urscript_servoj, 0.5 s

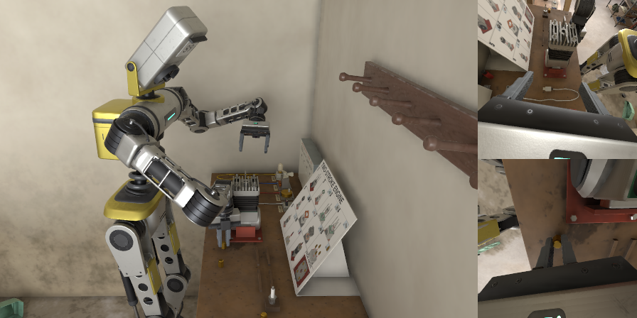R joints 61 24 -106 109 -125 75 -18, 293 -51 22, 0 -1 -100, 93 36 0, 16. L joints 4 55 9 107 -72 97 -68, 353 281 250, -1 -77 -64, -100 1 0, 90. Torso joints 482. Base. Camera 522 -1214 830, -14 91 -38, 99 15 1
servoj([1.0696, 0.4174, -1.8444, 1.8958, -2.1776, 1.3116, -0.3156]) # right
rq_move(217) # right
servoj([0.0769, 0.9583, 0.1599, 1.8633, -1.2513, 1.6951, -1.1847]) # left
rq_move(46) # left
set_torso([0.482])
set_base([0.000, 0.000, 0.0000])

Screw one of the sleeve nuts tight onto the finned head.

servoj([1.2309, 0.4495, -1.7799, 2.0713, -2.0165, 1.4215, -0.4811]) # right
rq_move(255) # right
set_base([0.000, 0.000, -0.0001])
